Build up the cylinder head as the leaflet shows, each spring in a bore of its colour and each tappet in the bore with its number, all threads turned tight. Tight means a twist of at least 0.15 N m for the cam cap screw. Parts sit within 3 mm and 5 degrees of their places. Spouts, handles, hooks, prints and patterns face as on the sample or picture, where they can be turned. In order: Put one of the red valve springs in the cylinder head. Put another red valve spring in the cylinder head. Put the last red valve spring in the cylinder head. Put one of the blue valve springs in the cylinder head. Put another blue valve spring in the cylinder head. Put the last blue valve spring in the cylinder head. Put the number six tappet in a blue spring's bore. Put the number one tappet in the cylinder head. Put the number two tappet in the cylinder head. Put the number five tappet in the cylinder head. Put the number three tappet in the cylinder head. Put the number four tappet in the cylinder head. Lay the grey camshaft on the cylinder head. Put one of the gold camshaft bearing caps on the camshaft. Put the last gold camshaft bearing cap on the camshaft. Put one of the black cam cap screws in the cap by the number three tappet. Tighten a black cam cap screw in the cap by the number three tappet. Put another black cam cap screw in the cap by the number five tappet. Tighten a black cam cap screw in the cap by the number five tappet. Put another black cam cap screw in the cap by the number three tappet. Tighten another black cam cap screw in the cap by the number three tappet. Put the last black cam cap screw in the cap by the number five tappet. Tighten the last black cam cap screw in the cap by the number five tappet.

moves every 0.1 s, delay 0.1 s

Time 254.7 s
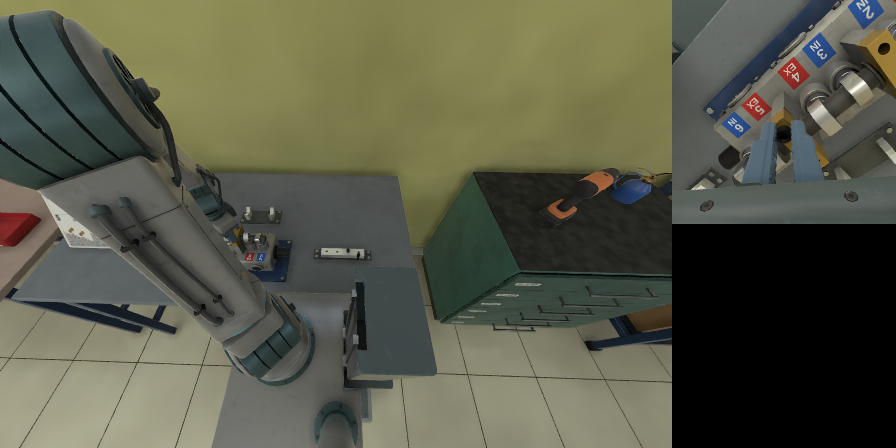C554 R420646341500600500429500570012e450521291 E411554

R500502501500559500500
R500502501500559500500
R501502501500559500500
R501502501500559500500
R501502501500559499500
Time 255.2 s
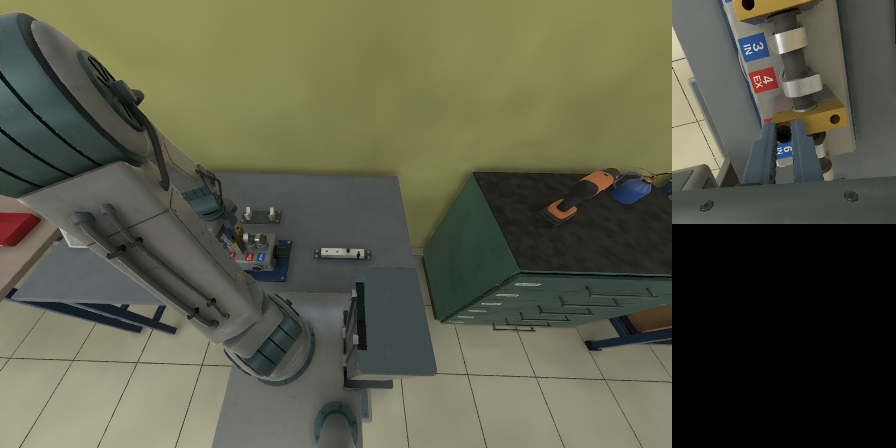C554 R420647341500600500528500596012e448522290 E411554

R500502500500555499500e495501499
R500502500500535500500
R500502500500514500500
hold
hold
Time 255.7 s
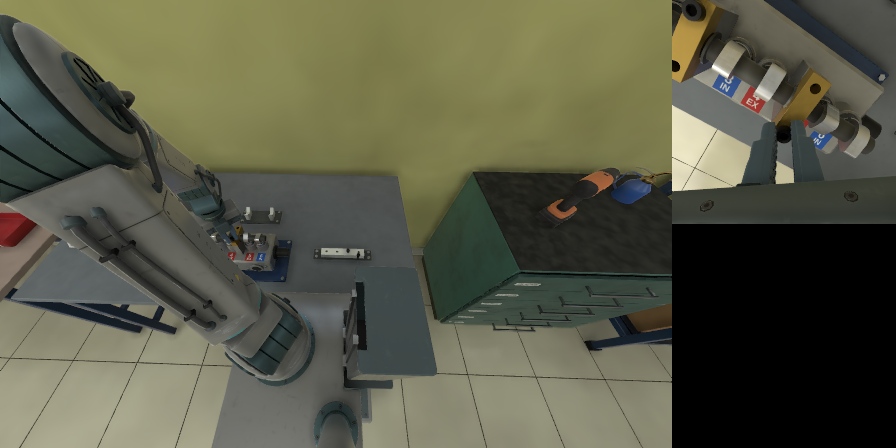C554 R420646341500600500580500560012e446522289 E411554

R500502500500500500510
hold
hold
hold
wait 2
R500500500500475500500
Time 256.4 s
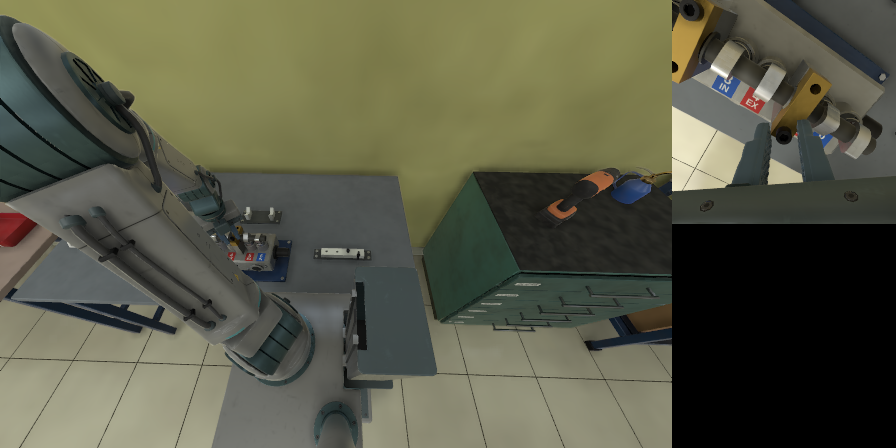C554 R420647341500600500580500560022e446522289 E411554

R500500500500451500500
R500500500500441500500
R500500500500440500500
R500500500500440500500
R500499500500440500500
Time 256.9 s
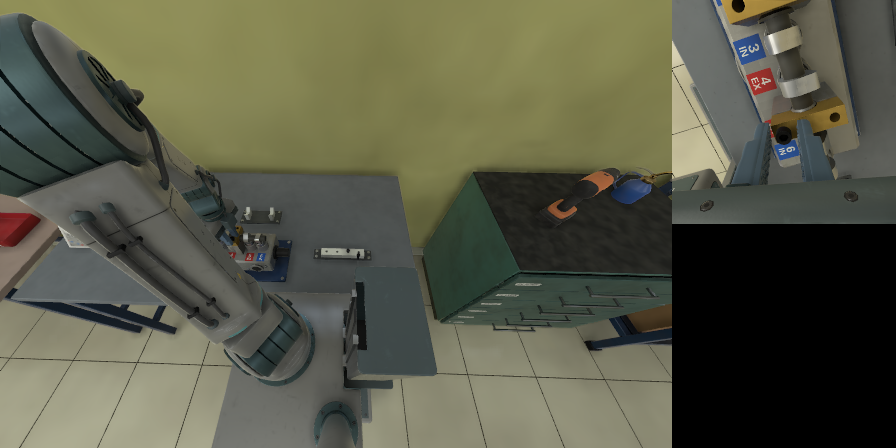C554 R420647341500600500513500599022e447522290 E411554

R500499500499440500500
R500500500499440500500
R500500500500440500500
R500500500500441500500
R500500500500441500500
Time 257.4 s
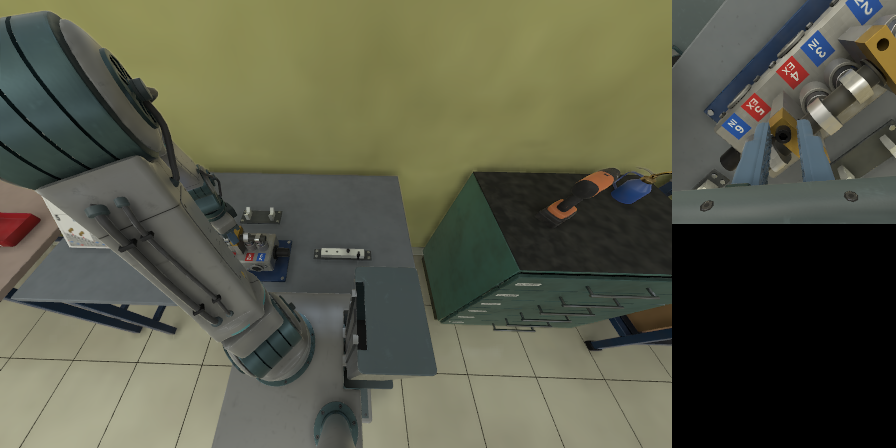C554 R420647341500600500417500555022e450522291 E411554

R500500500500440500500
R500500500500440500500
R500500500500440500500
R500500500499440500500
R500500500499440500500e507500505
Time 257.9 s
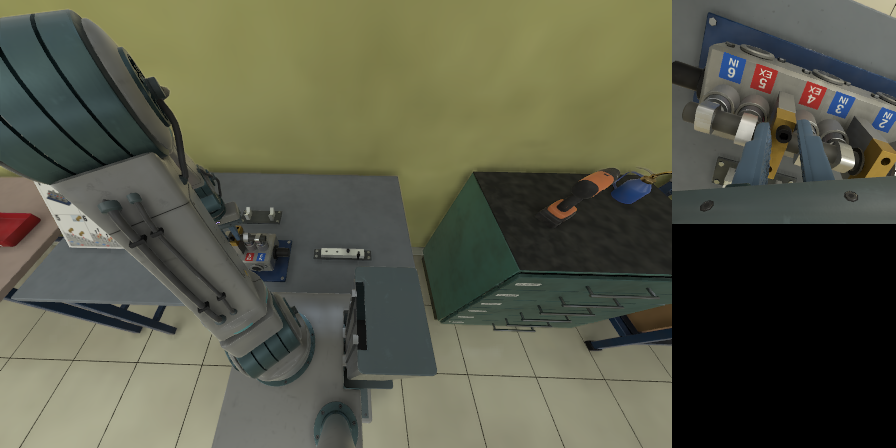C554 R420647341500600501413500450022e452522292 E411554

R500500500500440500500
R501499500500440500500
R500499500500441500500
R500500500500441500500
R500500500500440500500
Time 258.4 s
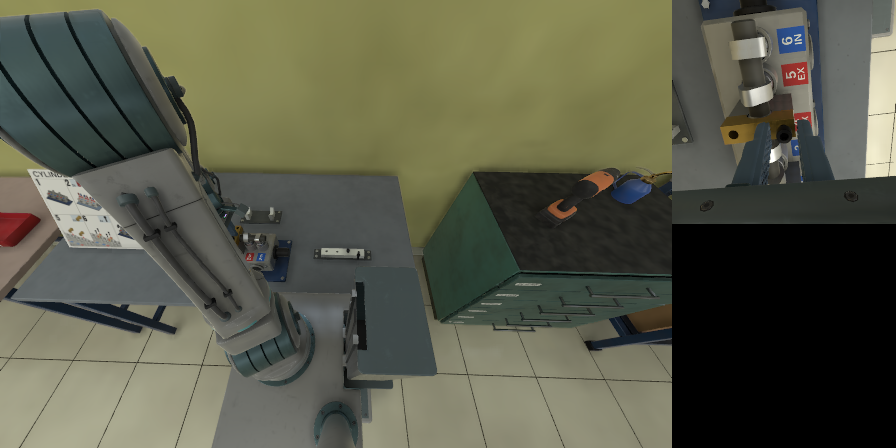C554 R420647341500600500516500401022e455522295 E411554

R500500500500440500500
R500500500500440500500
R500500500500440500500
R500500500500440500500
R500500500500440500500e508501506
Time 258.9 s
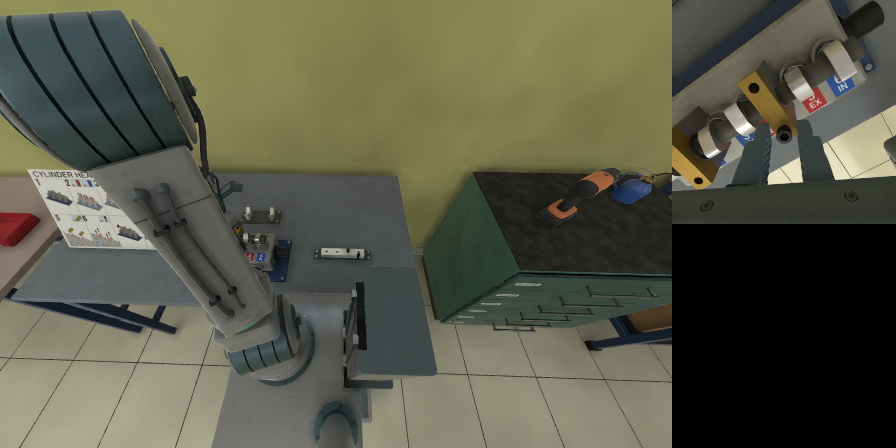C554 R420647341500600500592500461022e457522295 E411554

R500500500499440500500
R500500500499445500500
R500500500500465500500
R500500500500487501500
hold
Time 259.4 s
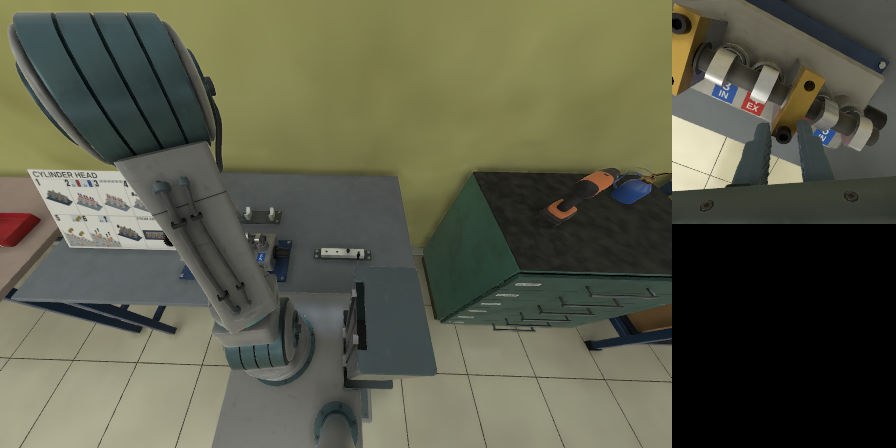C554 R420647341501600500585499553022e460522298 E411554

hold
R499500499500500500478
hold
hold
hold
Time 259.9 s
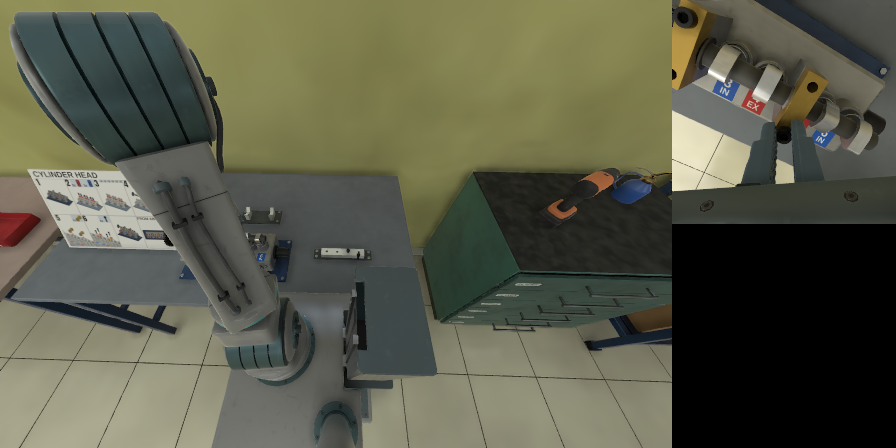C554 R420647341500600500584500555012e460522298 E411554

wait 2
R501500500500525500500
R501500500500550499500
R500500500500559499500
R500500500500560500500
R500500500500560500500
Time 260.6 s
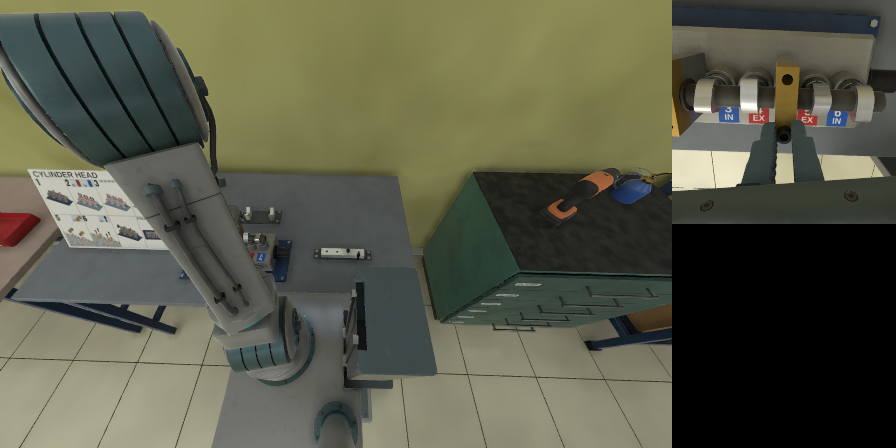C554 R420647341500600500600500500012e458522297 E411554

R500500500500560500500
R500500500500560500500
R500500500500560499500
R500500500500560499500
R500500500500560500500
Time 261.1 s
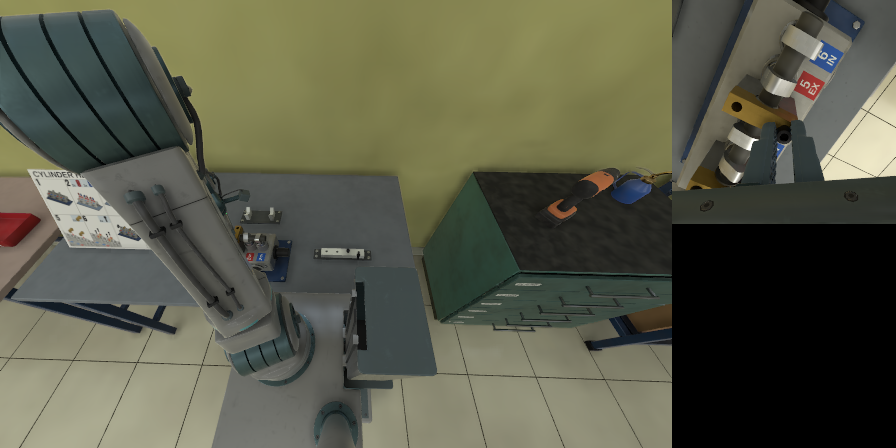C554 R420647341500600500534500406012e455522294 E411554

R500500501500560500500
R500500501500560500500
R499500501501560500500
R499500501501560500500
R500500501500560500500
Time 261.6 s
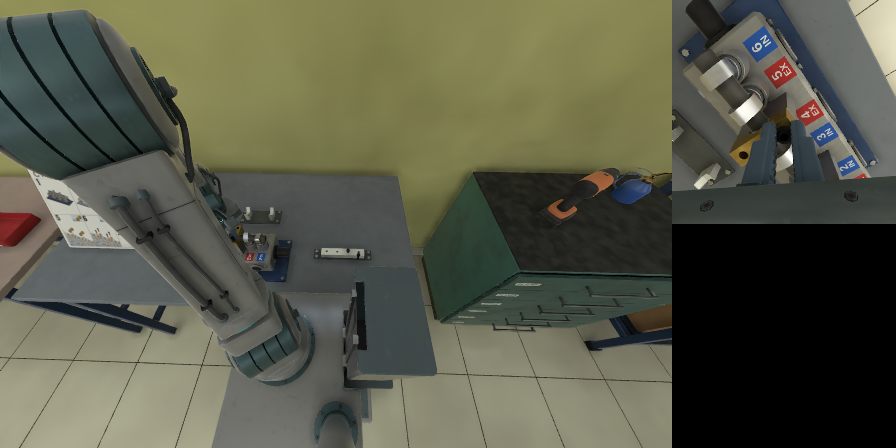C554 R420647341500600500439500421012e453522293 E411554

R500500501500560500500
R500500501501560500500e499500499
R500500501501560500500
R500500501500560500500
R500500501500560500500
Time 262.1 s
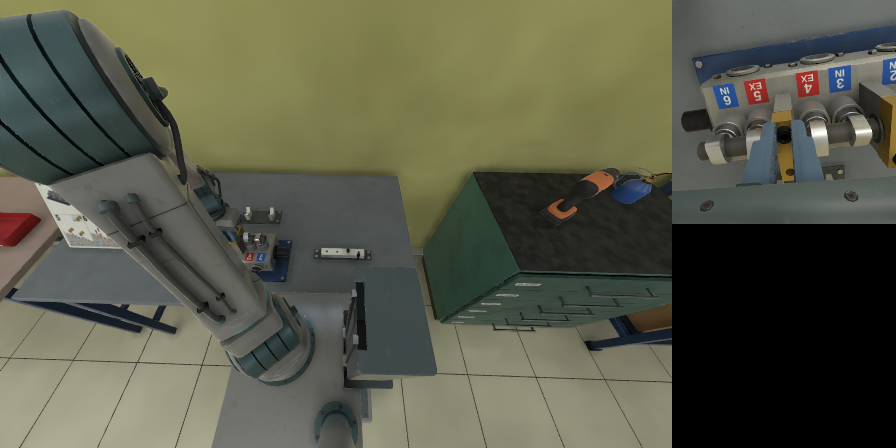C554 R420647341500600500402500519012e451522292 E411554

R500500501500560500500
R500500501500560500500
R500500501501560499500
R501500501500560499500
R501500501500560500500
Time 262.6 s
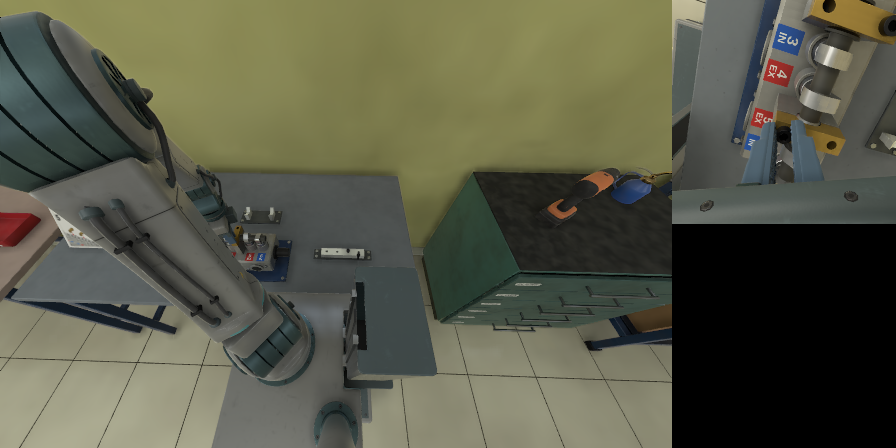C554 R420647341500600500474500596012e448522290 E411554

R501500501501560500500
R501500501501560500500
R500500500500556500500
R500500500500535500500e499500499
R500500500500513499500
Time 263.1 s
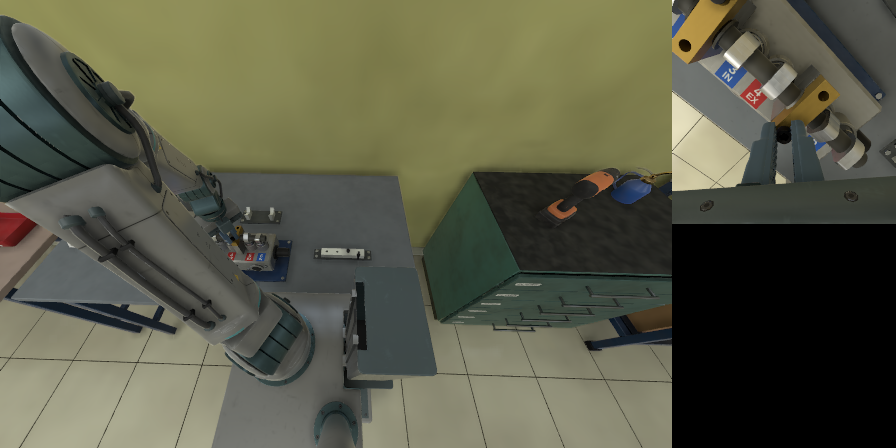C554 R420647341500600500574500568012e445522289 E411554

hold
hold
R500500500500500500510
hold
hold
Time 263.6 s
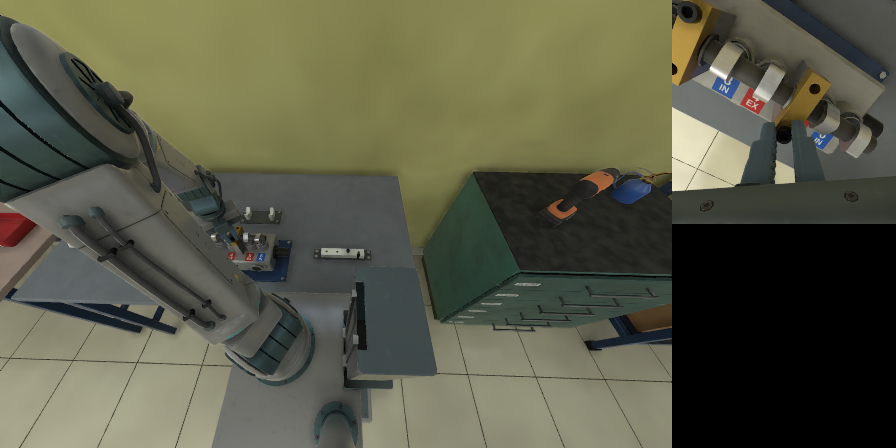C554 R420647341500600500581500559022e445522289 E411554

hold
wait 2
R501499500500475500500
R501499500500450500500
R500500500500441500500
R500500500500440500500
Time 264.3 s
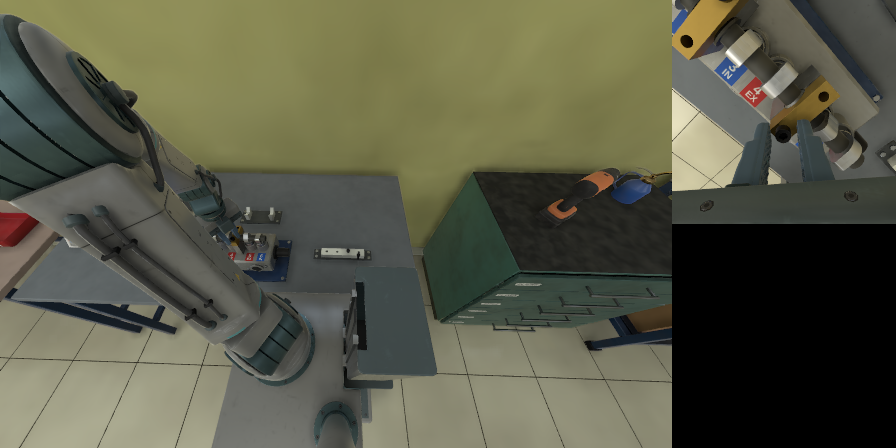C554 R420647341501600500555500583022e446522289 E411554

R500500500500440500500
R500500500500440500500
R500500500499440500500
R500500500499440500500
R500500500500440500500
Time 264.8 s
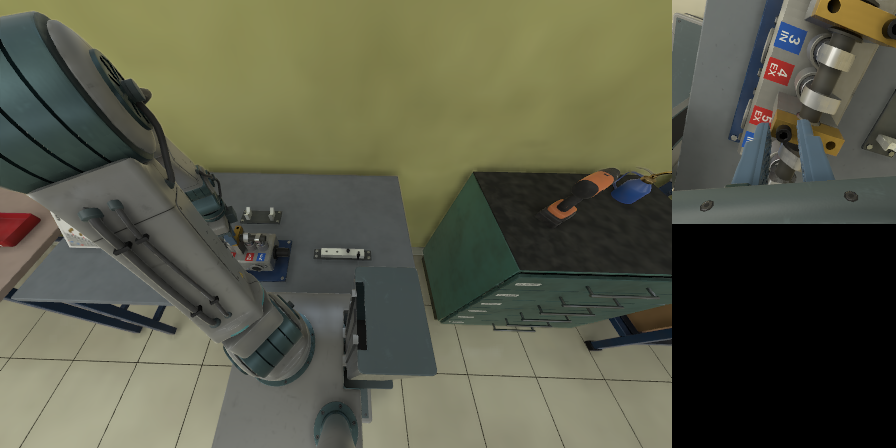C554 R420647341501600500450500587022e449522291 E411554

R500499500500440500500
R500499500499440500500
R500500500499440500500
R500500500500440500500
R500500500500440500500e507500504
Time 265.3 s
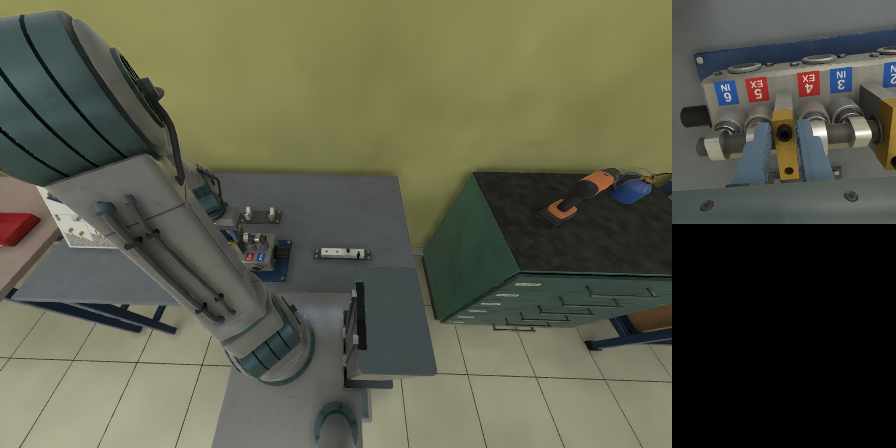C554 R420647341501600500400501493022e451522292 E411554

R500500500500440500500
R500500501499441500500
R499500500499440500500
R500500500500440500500
R500500500500440500500
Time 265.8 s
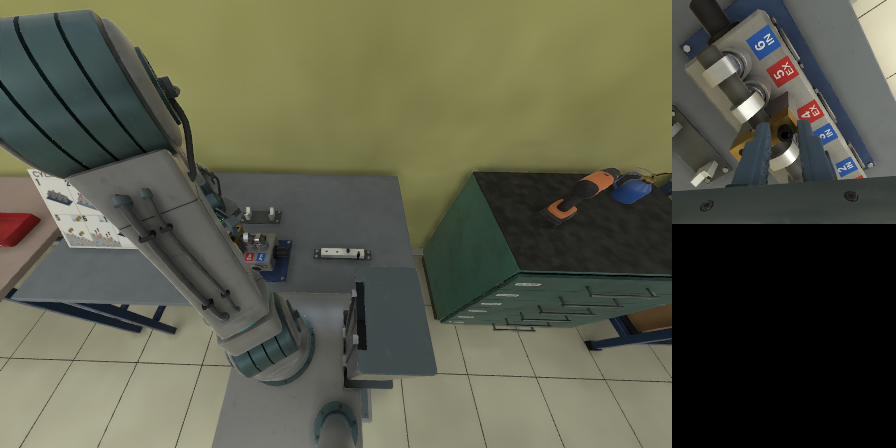C554 R420647341500600500462500408022e454522294 E411554

R500499500500440500500
R500500500500440500500
R500500500500440500500
R500500500500440500500
R500500500499441500500
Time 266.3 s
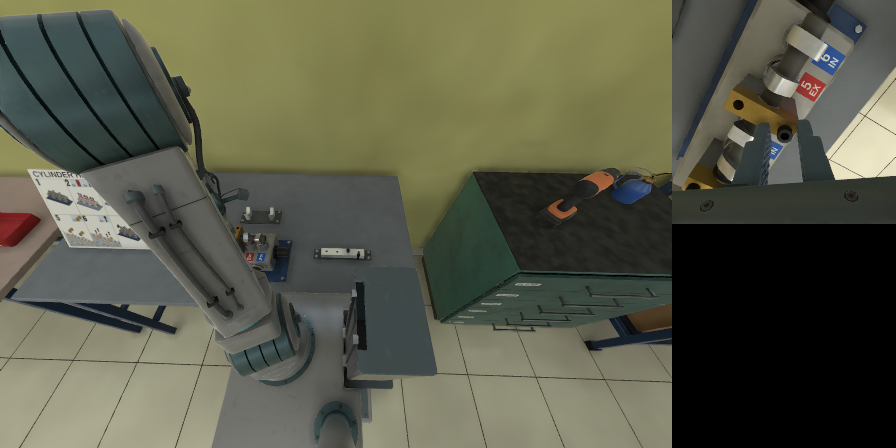C554 R420647341500600500566500425022e456522295 E411554

R500500500499441500500e508501505
R500500500500440500500
R501500500500440501500
R500500499500444500500
R500500500500465500500
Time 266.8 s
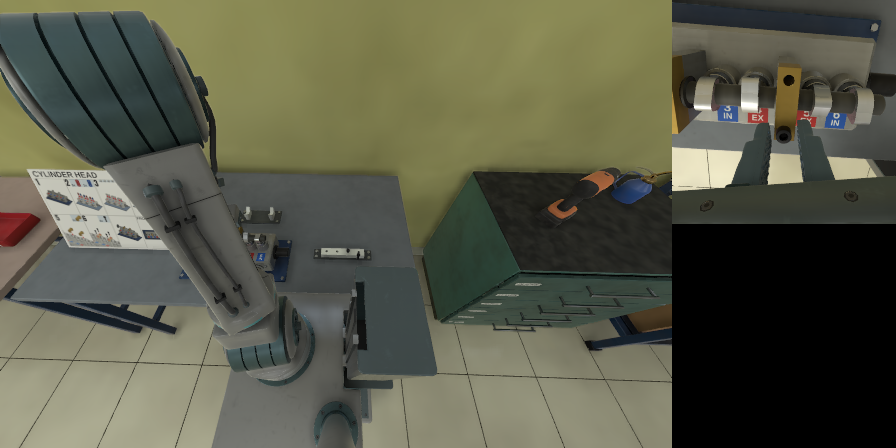C554 R420646341500600500597500525022e459522297 E411554

R500500500500487500500
hold
hold
R500500500500500500478
hold
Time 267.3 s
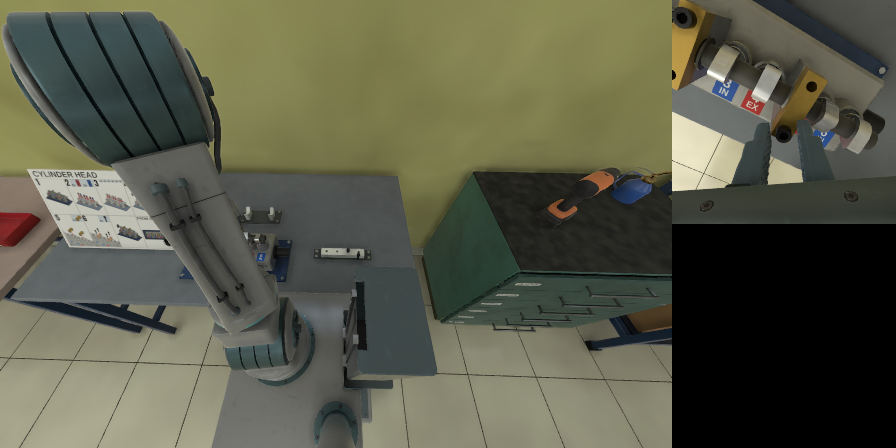C554 R420646341500600500584500554022e460522297 E411554

hold
hold
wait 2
R500500500500525500500
R500500500500550500500
R500500500500559500500
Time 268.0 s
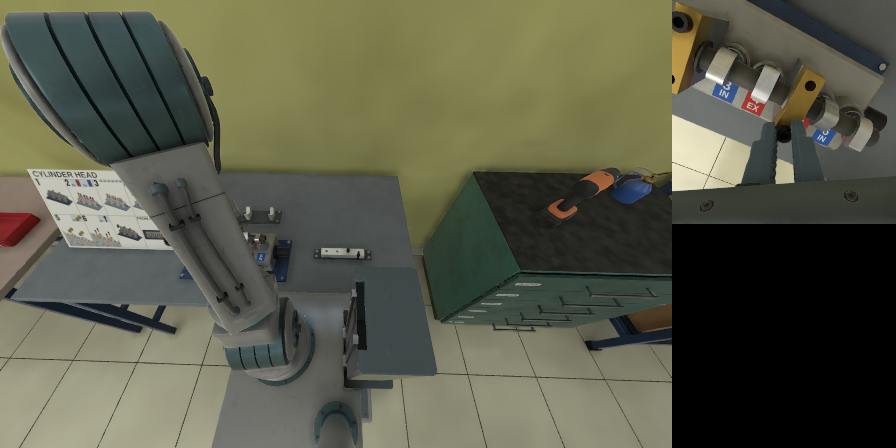C554 R420646341500600500591500542012e459522297 E411554

R500500500500559500500
R500500500500559500500
R500500500500560500500
R500500500500560500500
R500500500500560500500
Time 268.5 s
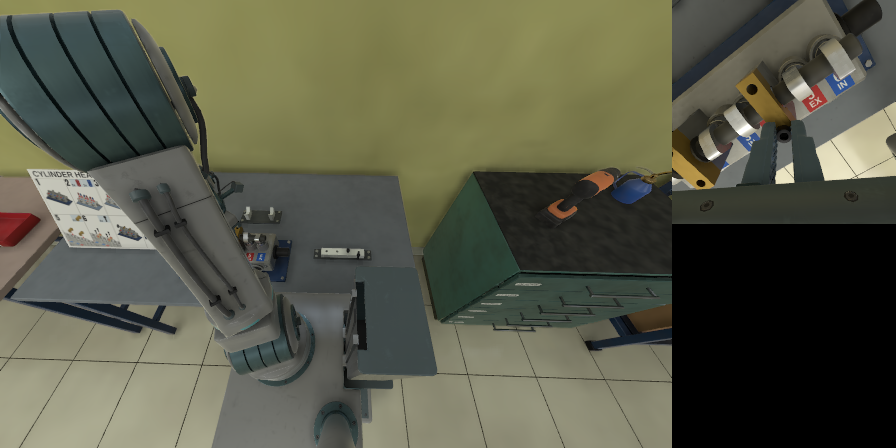C554 R420646341500600500579500438012e456522295 E411554

R500500500500560500500
R500500500500560500500
R500500501500559500500
R500500501500559500500
R500500501500560499500
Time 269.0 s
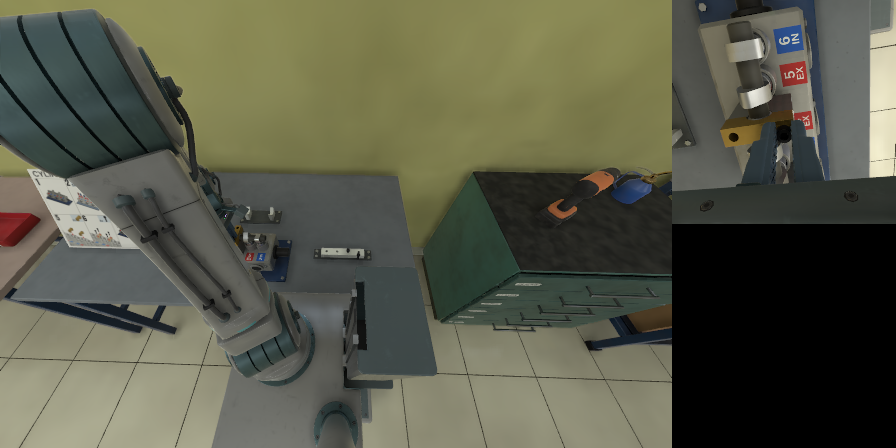C554 R420647341500600500480500402012e454521294 E411554

R500500501500560499500
R500500501501560500500e498499499
R500500501501560500500
R500500501500560500500
R500500501500559500500
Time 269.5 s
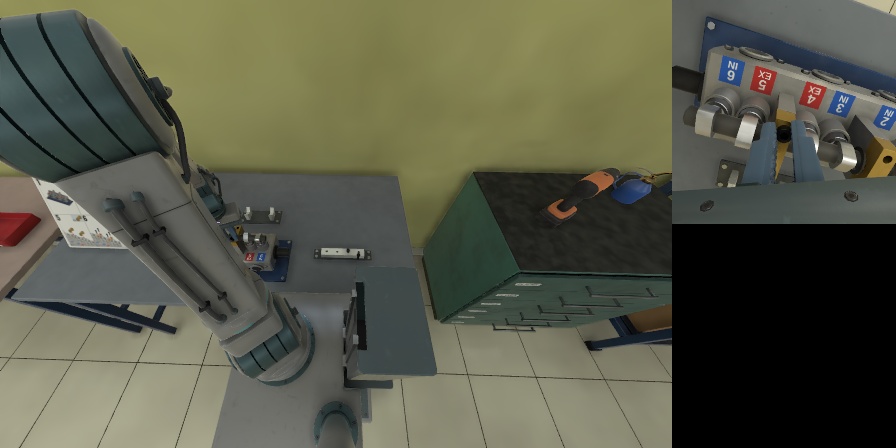C554 R420647341500600500403500474012e452522293 E411554

R500500501500559500500
R500500501500560500500
R500500501501560499500
R500500501500560499500
R500500501500560500500
